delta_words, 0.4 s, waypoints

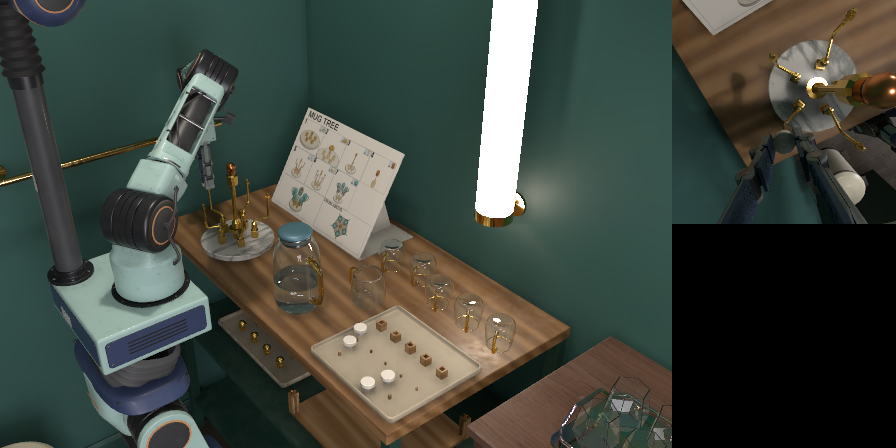R -365 923 1830, 3 100 0, 42 -2 -91, 28. Base. Camera 1894, -1 51 86, 100 2 0

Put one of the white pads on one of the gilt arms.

R right 3 near 2 tipnear 1 open 14 B501500499
